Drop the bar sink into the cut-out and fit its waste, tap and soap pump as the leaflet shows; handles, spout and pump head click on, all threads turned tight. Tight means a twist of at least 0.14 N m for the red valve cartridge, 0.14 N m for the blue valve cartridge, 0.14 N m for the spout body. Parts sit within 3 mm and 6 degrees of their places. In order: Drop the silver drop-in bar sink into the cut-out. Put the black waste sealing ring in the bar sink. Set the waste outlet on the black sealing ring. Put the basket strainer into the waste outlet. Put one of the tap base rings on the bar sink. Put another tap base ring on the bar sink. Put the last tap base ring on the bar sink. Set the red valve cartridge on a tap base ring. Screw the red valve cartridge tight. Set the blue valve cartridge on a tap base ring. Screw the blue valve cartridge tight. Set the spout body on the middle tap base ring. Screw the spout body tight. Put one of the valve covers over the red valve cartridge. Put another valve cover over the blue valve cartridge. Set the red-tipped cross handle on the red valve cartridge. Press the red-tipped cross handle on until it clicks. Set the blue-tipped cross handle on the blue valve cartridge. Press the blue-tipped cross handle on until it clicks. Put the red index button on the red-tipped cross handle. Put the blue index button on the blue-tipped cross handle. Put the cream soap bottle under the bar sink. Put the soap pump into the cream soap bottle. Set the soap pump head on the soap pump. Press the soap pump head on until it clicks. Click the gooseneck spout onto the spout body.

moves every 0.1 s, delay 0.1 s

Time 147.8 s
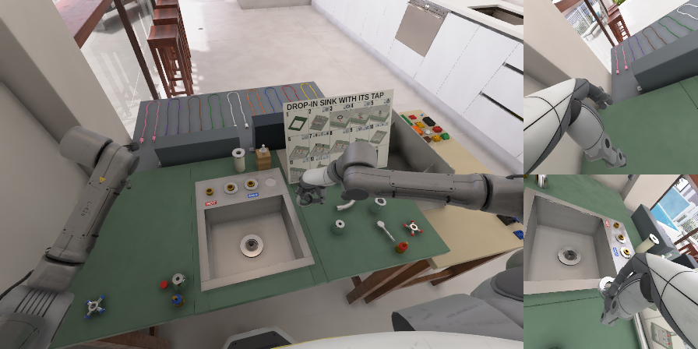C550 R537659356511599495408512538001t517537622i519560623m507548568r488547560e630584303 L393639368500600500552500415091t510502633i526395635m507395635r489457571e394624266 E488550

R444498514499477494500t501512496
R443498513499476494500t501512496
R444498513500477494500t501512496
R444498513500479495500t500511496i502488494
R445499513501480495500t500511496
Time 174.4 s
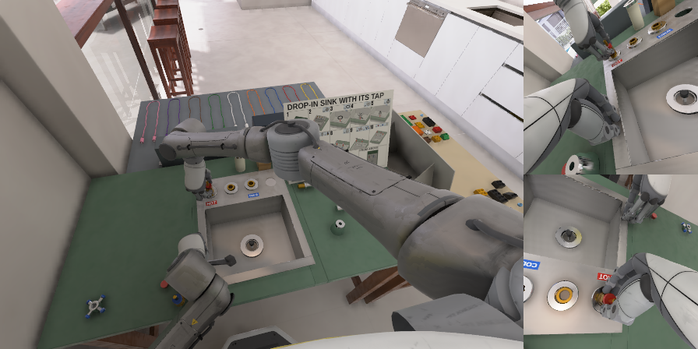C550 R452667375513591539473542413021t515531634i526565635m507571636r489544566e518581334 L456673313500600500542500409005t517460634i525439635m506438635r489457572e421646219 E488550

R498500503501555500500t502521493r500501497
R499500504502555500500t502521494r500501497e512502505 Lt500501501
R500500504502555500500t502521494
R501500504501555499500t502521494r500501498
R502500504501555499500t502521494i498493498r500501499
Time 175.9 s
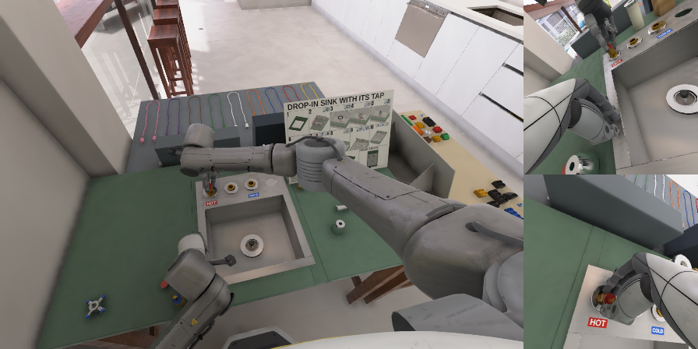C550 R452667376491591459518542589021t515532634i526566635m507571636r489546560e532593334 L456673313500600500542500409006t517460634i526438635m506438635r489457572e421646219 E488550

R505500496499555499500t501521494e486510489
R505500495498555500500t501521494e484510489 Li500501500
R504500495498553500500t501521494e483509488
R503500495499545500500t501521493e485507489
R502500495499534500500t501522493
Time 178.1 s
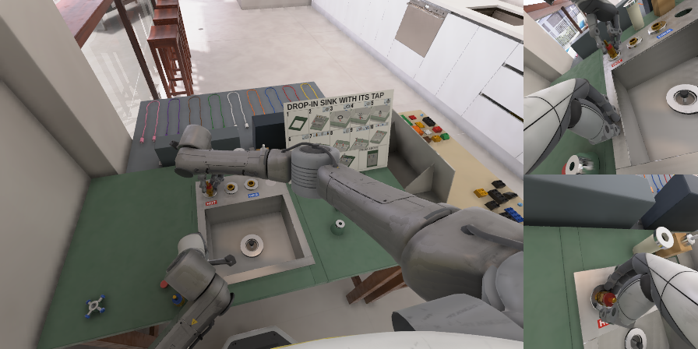C550 R452667376483591461539542582034t514526634i526576635m507576636r489545567e530594333 L456673313500600500542500409005t517460635i526439635m506438635r489457572e421646219 E488550

R496498499500444501500i500499500
R496499499500445501500r500499501
R496499498500444501500
R497499496500444501500
R498499495500444501500e491489503 Li500499500
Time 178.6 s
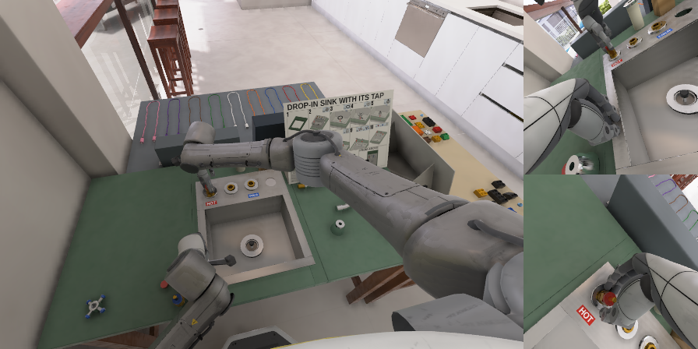C550 R452667376524590465449543575033t515526634i526575635m507576636r489543571e530588336 L456673313500600500542500409005t517460634i525439635m506438635r489457572e421646219 E488550

R499499495500444500500
R499498496500444500500
R500498495500444500500
R501499495500444501500 Lt500502501
R503499495500445500500
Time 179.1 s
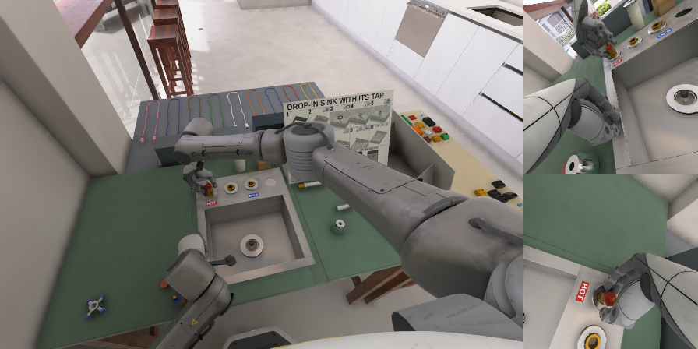C550 R452667375543590503410543495033t515526634i526575635m507576636r489543571e525584336 L456673313500600500542500409006t517460634i525439635m506438635r489457572e421646219 E488550

R504499496500454500500
R502499497499465500500e488495496
R502499499500480500500
R501499499500493499500
hold
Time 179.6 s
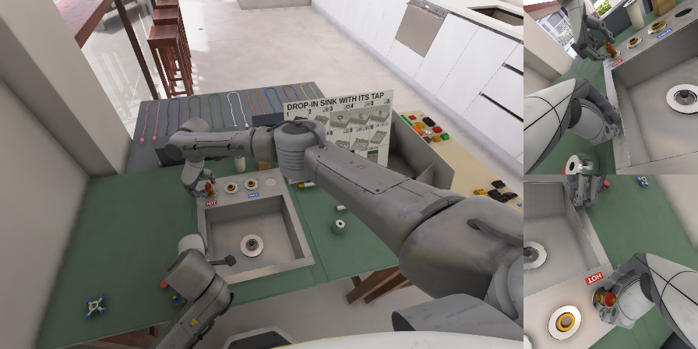C550 R452667375529591530436542435033t515526634i526575635m507576636r489543571e521582335 L456673313500600500542500409006t517460634i525439635m506438635r489457572e421646219 E488550

hold
Rm500497499
R501499499500502500500t501504500i500496500m500494499
R501499499500504500500t501507501i500493501m500491500
R500499500500507500500t502510500i500490500m500495500
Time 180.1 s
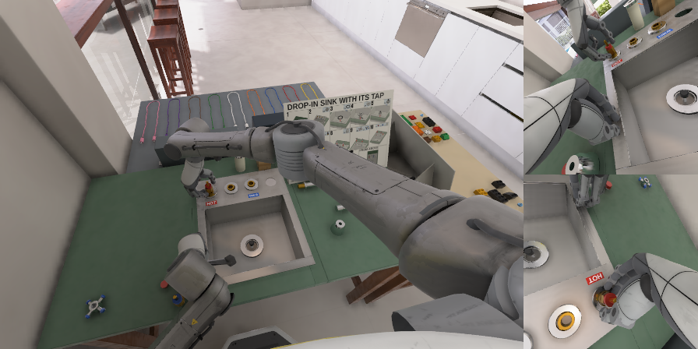C550 R452667375530591530437542435031t515526634i526574635m507573635r489543571e520582335 L456673313500600500542500409006t517460634i525439635m506438635r489457572e421646219 E488550

R500499501500517500500t500499500i499501500m500499499
R500500502501529500500t500505498i499500499m500496498r500501499
R500500503501542500500t500507497m500495497r500500497
R500499504500552500500t501511498i499494499m499492498e512502503
R501499504500556501500t501511498i499494499m499491498r500500497e514502505
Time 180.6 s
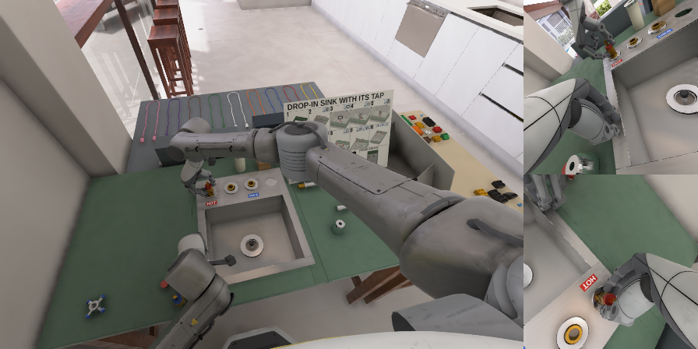C550 R452667375540590515416543467024t515531634i525570635m507572636r489544570e523583336 L456673313500600500542500409006t517460634i525439635m506438635r489457572e421646219 E488550

R502499504501557500500t501512497m499489497r500500497
R503500505501558500500t501513496i499494498r500500497
R504500504501558500500t501514496m500488496r500501497
R505500503500558500500t501515496i499493498r500501497
R506500503500557499500t501516495m499487495e504508497
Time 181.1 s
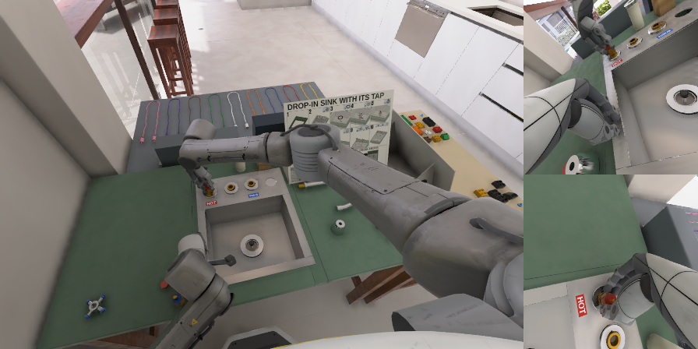C550 R452667376532591474429542557022t515532634i525568635m507572636r489544565e530586337 L456673313500600500542500409006t517460634i525439635m506438635r489457572e421646219 E488550

R506500501500557499500t501517495r500501498e501508496
R507500500500557499500t501519495i499493498m499486495r500501498e498510495
R507500499499557499500t501517495m499488495r500501498e495512493
R507500498499558499500t501518494m499487495r500501498e492512492
R506500497499558499500t501518494e489512490
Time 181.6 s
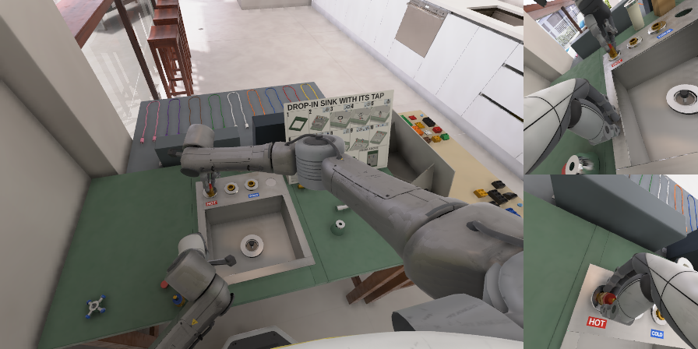C550 R452667376492591459514542590022t515532634i525568635m507572636r489545562e532592335 L456673313500600500542500409006t517460634i525439635m506438635r489457572e421646219 E488550

R506500496499557499500t501519494r500501499e486512489
R505499495499557500500t501516495i500495498m500489496e484511489
R504499495499555500500t501518494i500494498m500488495e483510488
R503499495499546500500t501516495i500495498m500489496e484507489
R502499496499534500500t500513496i499497499m499490496e487504492
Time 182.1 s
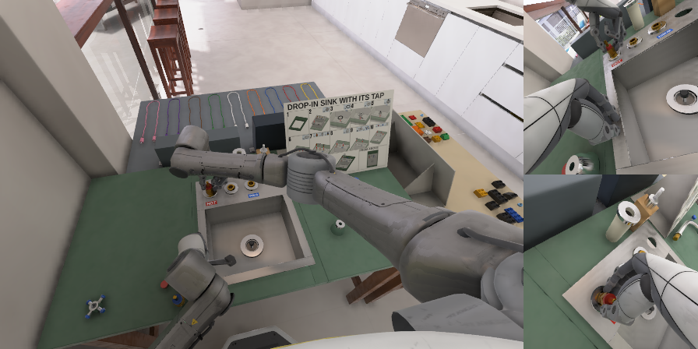C550 R453667376460591486585542532022t515531634i526567635m507571636r489547560e527598329 L456673313500600500542500409006t517460634i525439635m506438635r489457572e421646219 E488550

R501499498500519500500t500514496
Rt500514497m499490497
R501499499t501516495m500490496
Rt500514497m500491497
Rt500510497i500498499m500493497
